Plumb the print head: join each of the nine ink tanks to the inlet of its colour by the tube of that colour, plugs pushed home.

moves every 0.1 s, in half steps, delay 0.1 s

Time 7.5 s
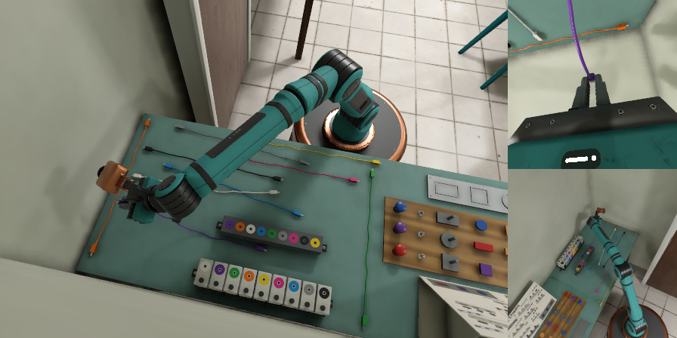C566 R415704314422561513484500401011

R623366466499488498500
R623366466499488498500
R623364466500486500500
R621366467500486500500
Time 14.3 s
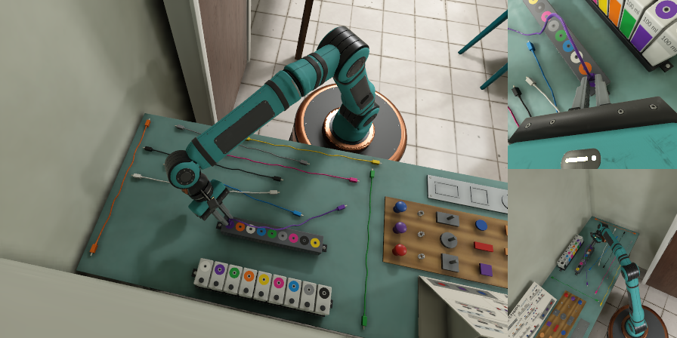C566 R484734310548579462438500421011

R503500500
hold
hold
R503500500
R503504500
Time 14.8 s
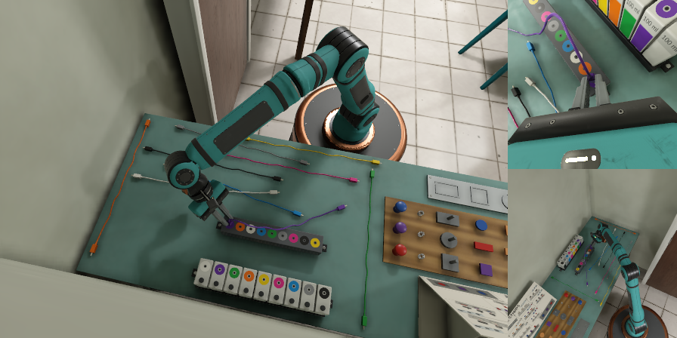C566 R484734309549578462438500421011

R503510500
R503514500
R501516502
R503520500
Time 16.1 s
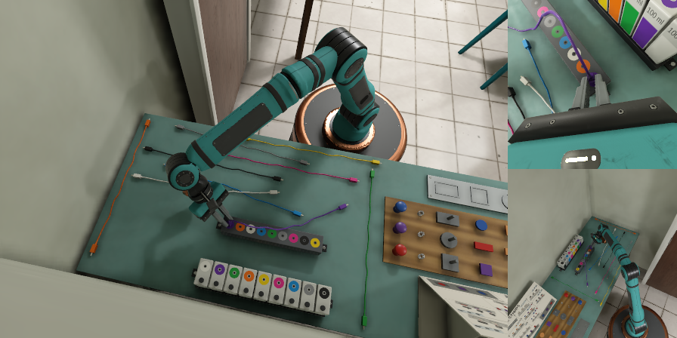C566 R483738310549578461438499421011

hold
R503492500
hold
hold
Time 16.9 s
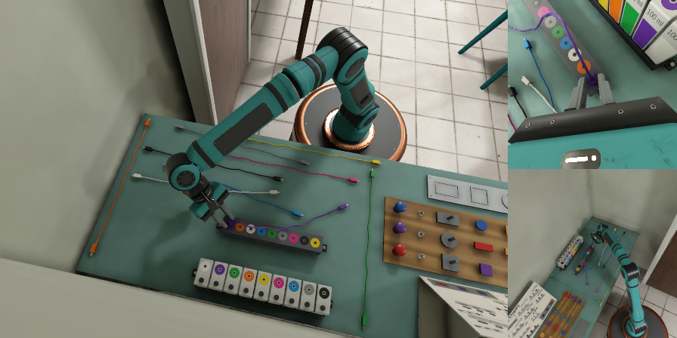C566 R484737310549579462438500421020

R501498502
R493490507
R484478519501498502500
R470454541506490508500
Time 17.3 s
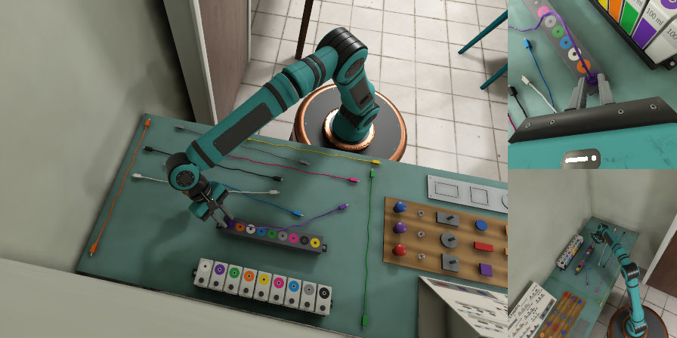C566 R483737310549579462438500421020

R468434562512476521500
R499430574523448545500
R539436575528422566500
R580452563523400577500
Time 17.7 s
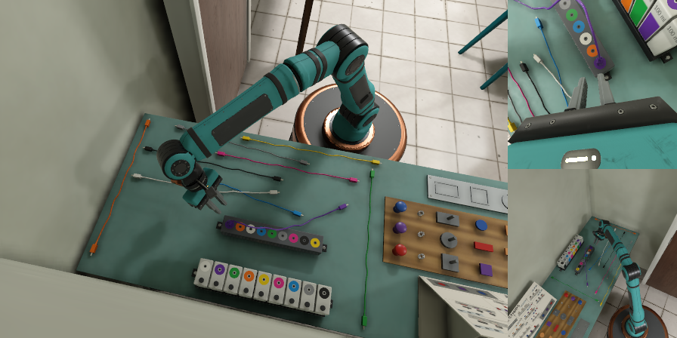C566 R479728320542588477453499412020

R599466549515388576500
R607486532503382559500
R608500516498380541507
R606510507494380526500
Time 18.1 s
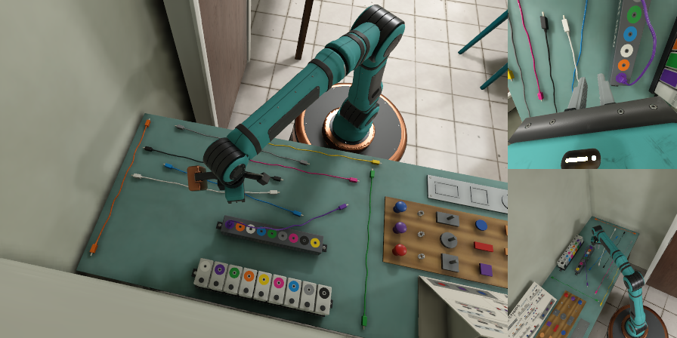C566 R495723327510600500515498401021

R606512503491380519500
R606512503489380515500
R606510503485380513500
R606512503483382510500
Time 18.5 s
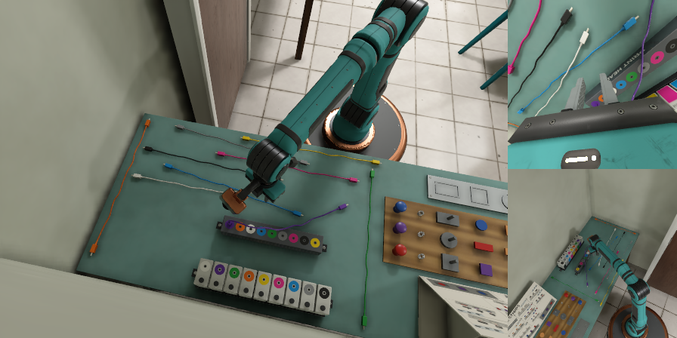C566 R512725327498600498575500434027

R606512503482382506500
R604512501481382501500
R604512501482380498500
R604512501482380496500
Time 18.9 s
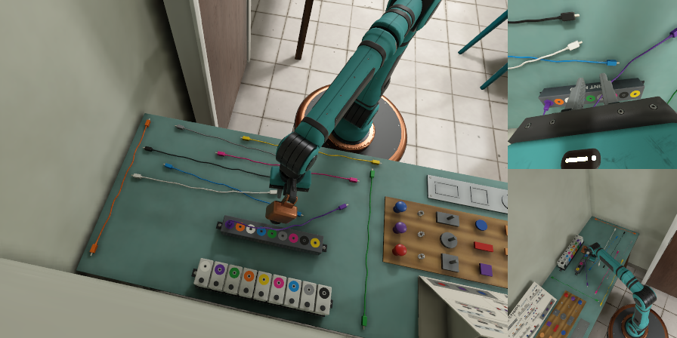C566 R530728327500599487600500498027

R604512501483382493500
R604512501482382488500
R603512502485382486500
R603512500487380482500
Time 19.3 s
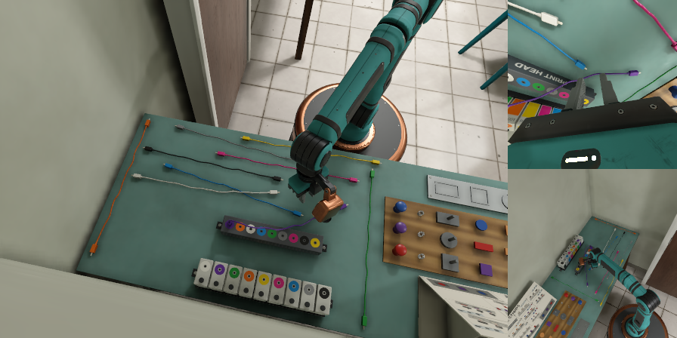C566 R547730327514597482579500562027

R603512500492380481500
R604514501495380479500
R604516501498382480500
R597522502500390480500
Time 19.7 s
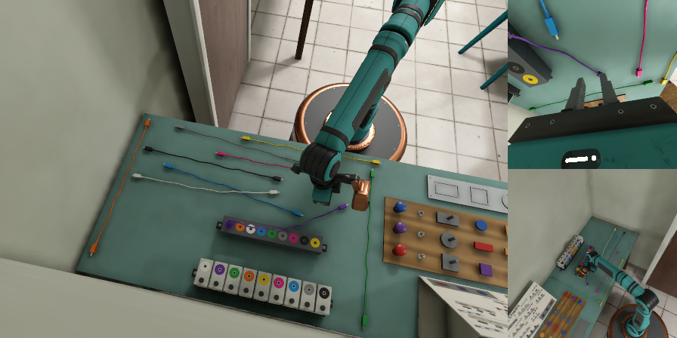C566 R564733327532595493521500598027

R587530501502402482500
R564532500504428485500
R541530502503454490500
R520518503504478495500
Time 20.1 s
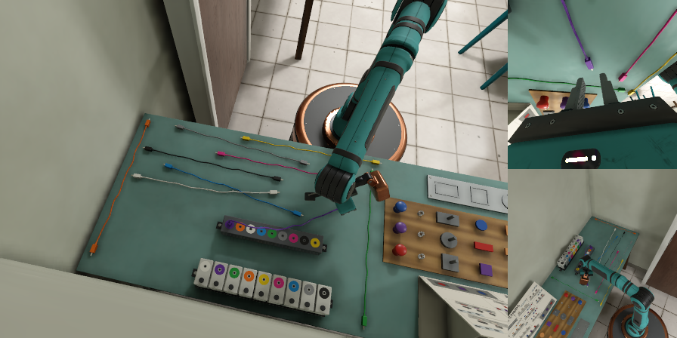C566 R577738327539591513468500595027

hold
hold
R500498500
R500498500500500500500
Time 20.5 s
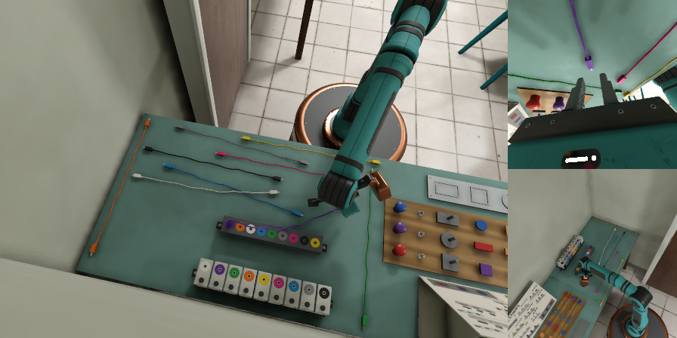C566 R579740327539591517462500592027

hold
R501500502500500497500
R500502503503500490500
R498512501508500477500
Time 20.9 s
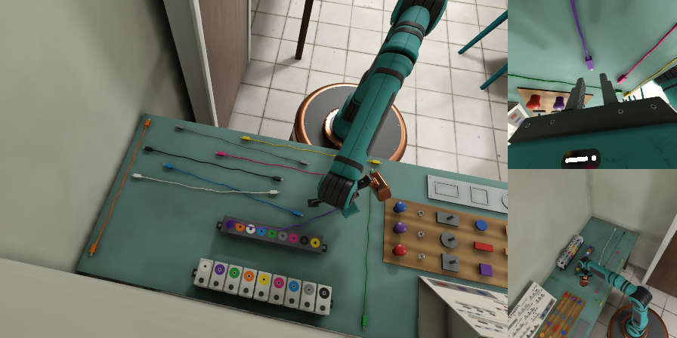C566 R579740327540590517462500592027

R497524500515502459500
R499538498521502450500
R499544498523502449500
R499540498518502460500
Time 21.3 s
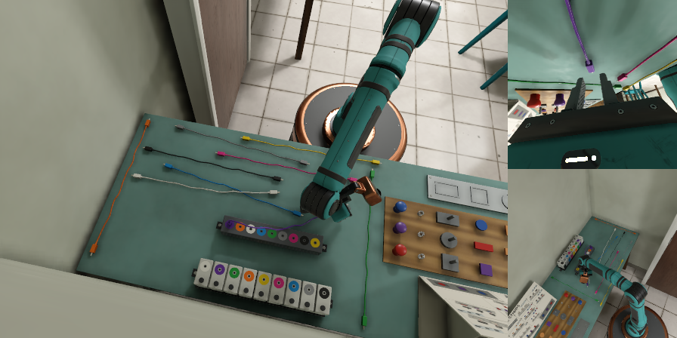C566 R579745326558578523463500593027

R498530501511500475500
R500518503
hold
R501502502500500500472
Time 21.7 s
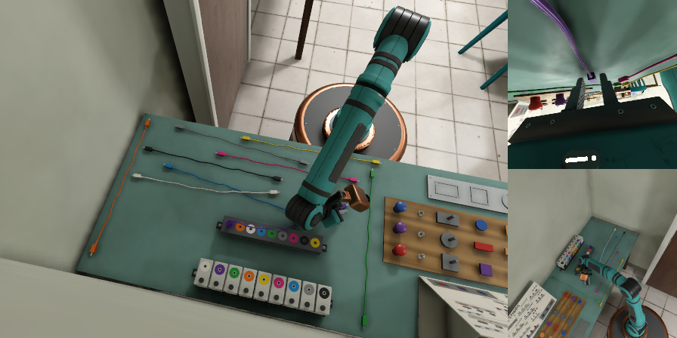C566 R578750326569567528463500593027

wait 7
R500498503
hold
hold
R488478497498500504500
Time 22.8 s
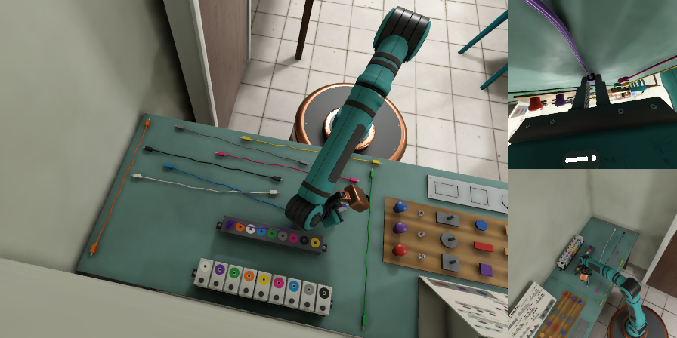C566 R578750326569567528463500593011

R472454488495500511500
R438424468489498525500
R406404452482498540500
R380400436477496554500
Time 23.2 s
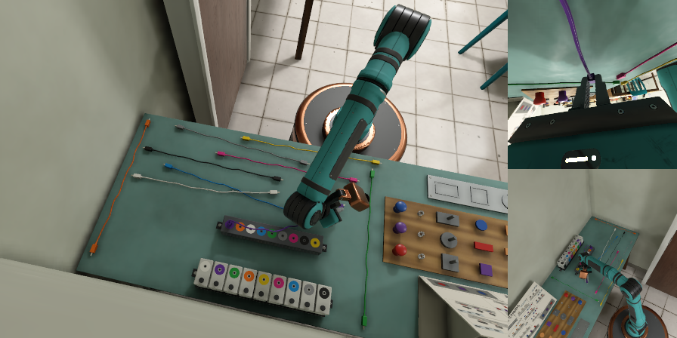C566 R572743323563573526462500593011

R367402428473496561500
R359408424471496565500
R357410421470496568500
R355412422469496569500
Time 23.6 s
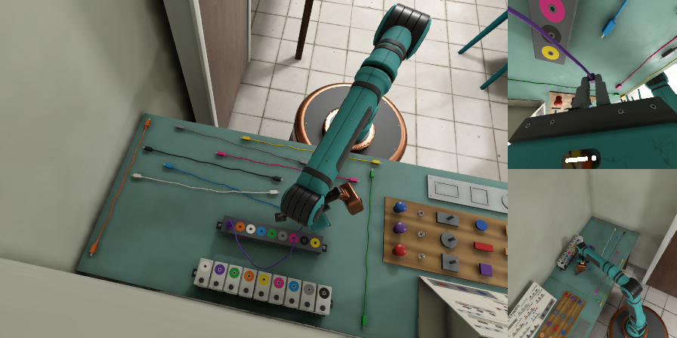C566 R550727312534593515460500592011

R357412421469496569500
R356412424467496568500
R355412422467496568500
R355412422466494569500
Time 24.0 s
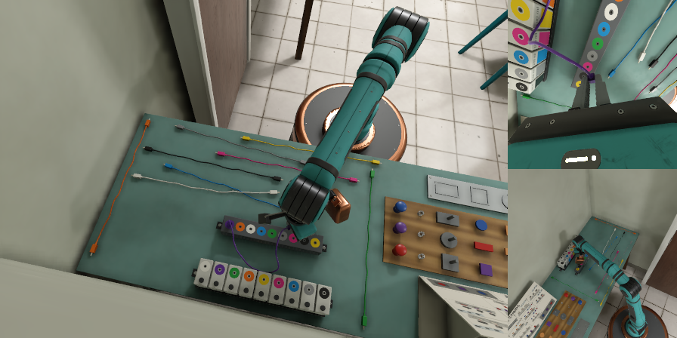C566 R526713299497600499458500591011

R355414422466494569500
R355424422466494569500
R355444422467496563500
R369492427473496554500
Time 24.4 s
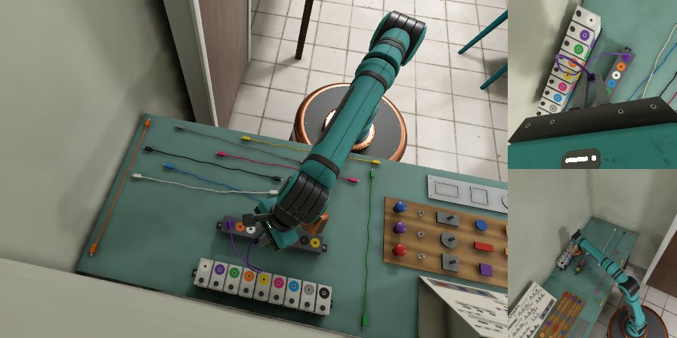C566 R502700286461590481456500590011

R386544437479498540500
R415594453486498525500
R437620467
R463606482
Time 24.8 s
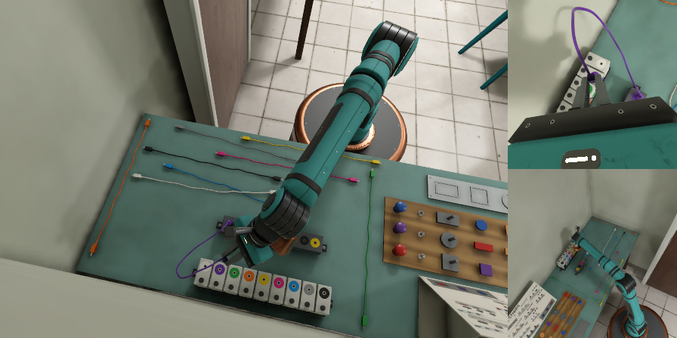C566 R484707276443577471455500589011

R479576491
R492540499
R498516501
R501508502
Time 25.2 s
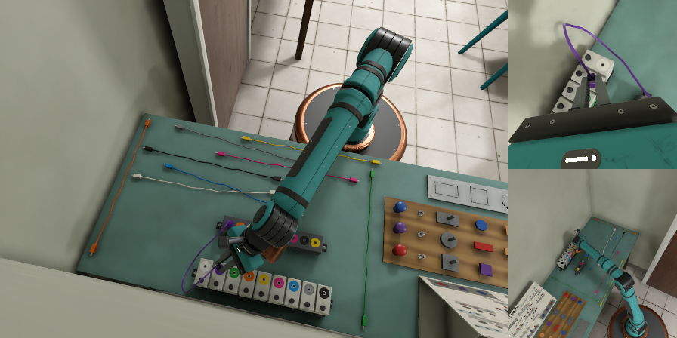C566 R480720274442576470455500589011

hold
hold
hold
hold
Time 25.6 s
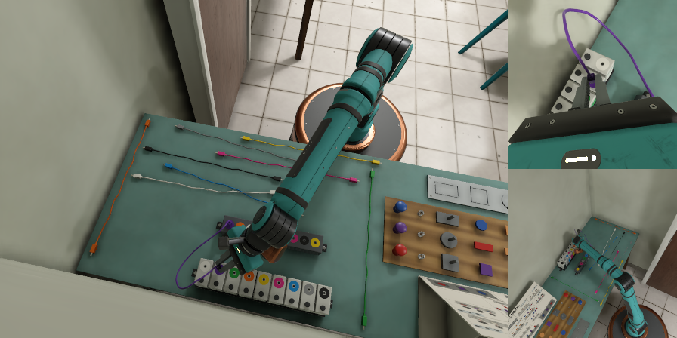C566 R480721274442576470455500589011

hold
hold
hold
R499502498
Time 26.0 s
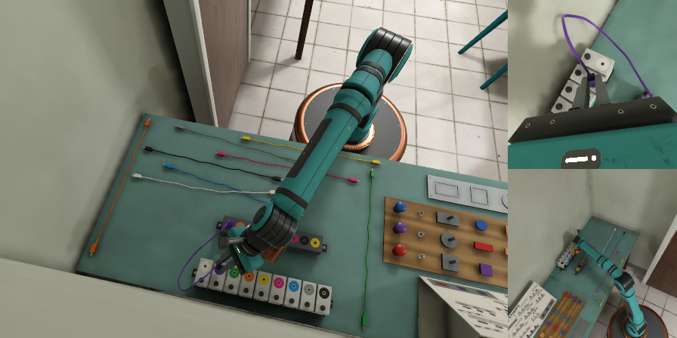C566 R480721274442576470455500589011

R499506496500500503500
R499512496
R502514499
R500518500
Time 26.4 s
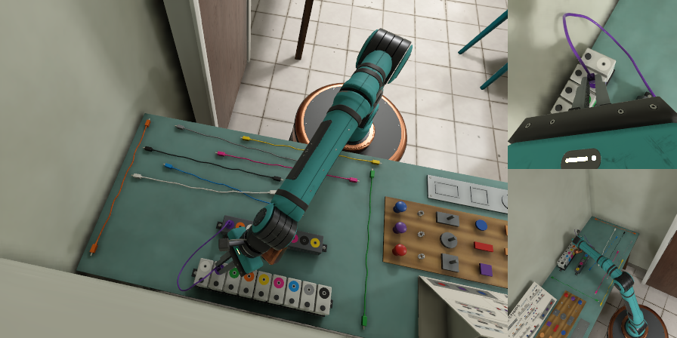C566 R480722273441575470455500589011

R500522500
R500522500
R500522500
hold
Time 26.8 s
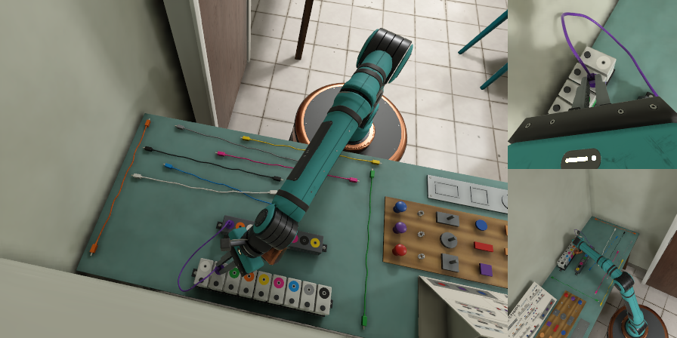C566 R480724274440575470455500589011

R500514500
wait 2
R500504500
R500494500
hold
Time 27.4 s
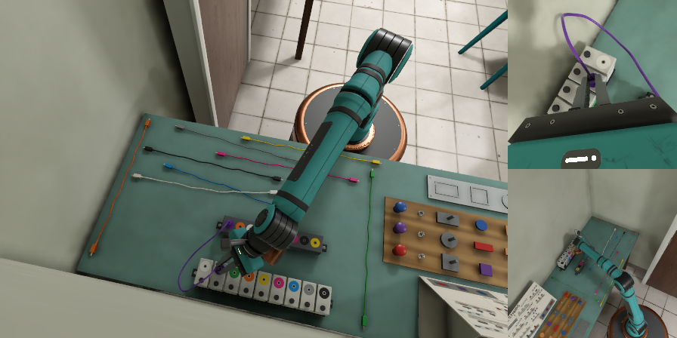C566 R480724274440574470455500589011

R500492500
hold
hold
R500494500498500501510
R500494500498500501509
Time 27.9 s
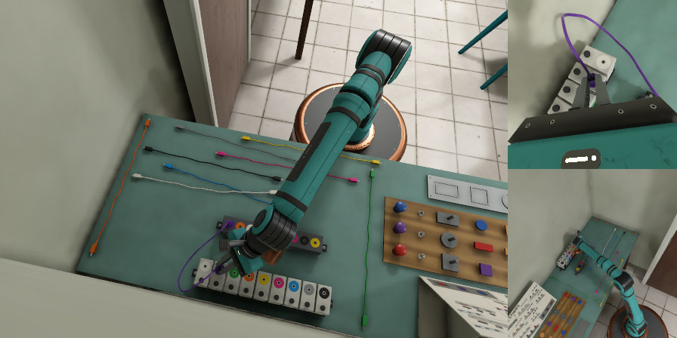C566 R480724273441576471455499589011

hold
hold
R502490503
R504482505
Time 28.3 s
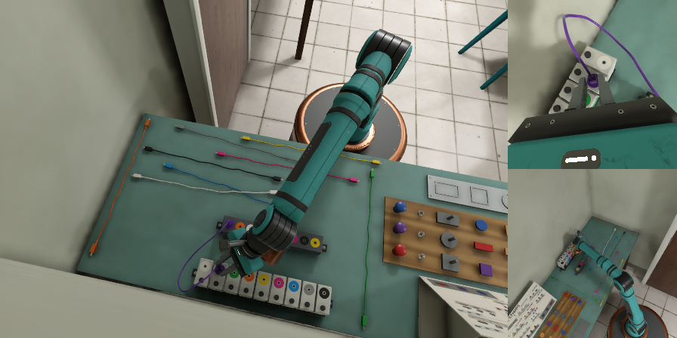C566 R480724273441575471455500589020

R509456506
R517424510
R525390514
R530366518
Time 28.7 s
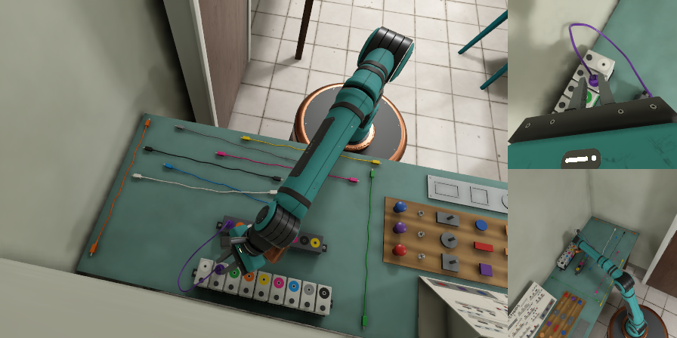C566 R481716274441575470455500589020

R535372529503502493500
R543402546507508485500
R551458571513516471505
R560514600519524454500
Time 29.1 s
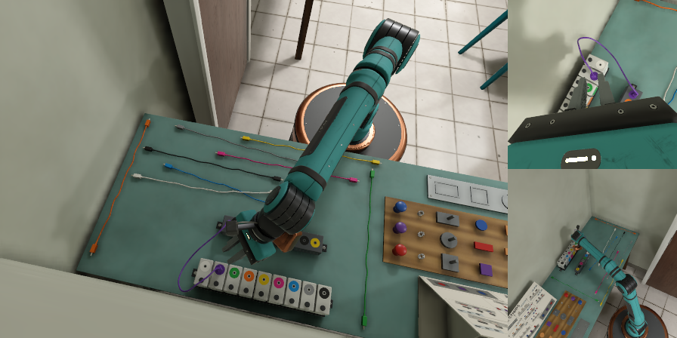C566 R487697279444579473457500590022

R566560623522532442505
R571586636524536434500
R574594641521538430500
R576594643519538427500
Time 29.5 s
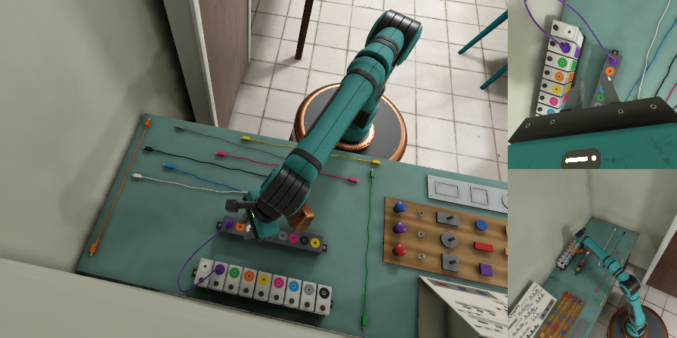C566 R498706298469595491473501596030

R576596643515538425500
R576596643511538423500
R573600639505536425500
R570604632503534429500
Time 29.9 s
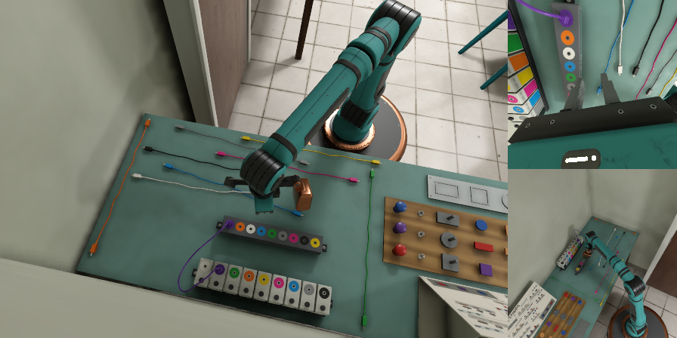C566 R511722321509600500494501600030

R558596608500528441500
R542580578500520458500
R524554544500512476500
R512530521
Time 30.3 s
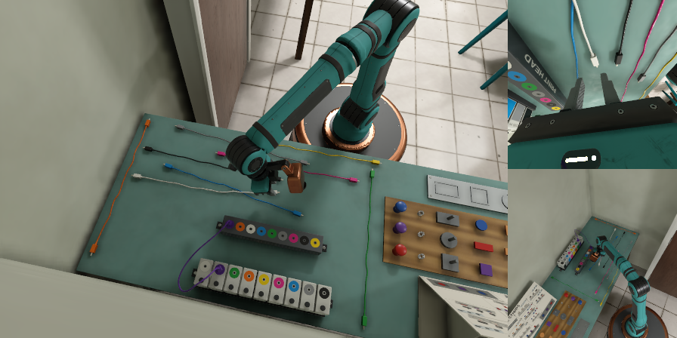C566 R520737338539592495510501600030

hold
hold
hold
hold
R501500502500500493500
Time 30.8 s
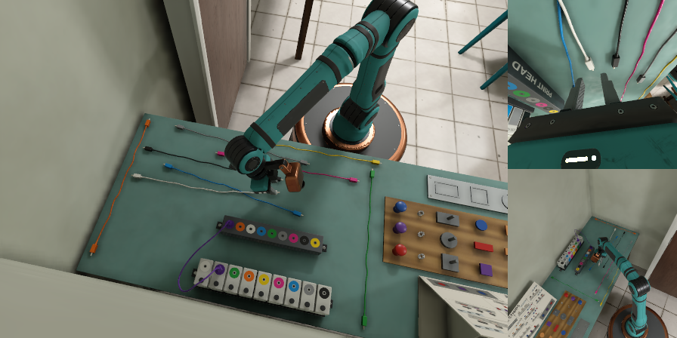C566 R521740340542591495511500599030

R501506502498502484500
R500518500496502461500
R502530499495502442500
R499538498494500433500
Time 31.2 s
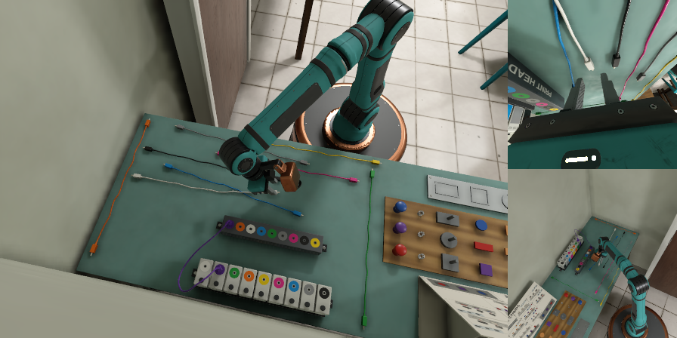C566 R521742340553585494512500599030

R499542498493500439500
R500534500494500457500
R503526500
R504514502499500491500
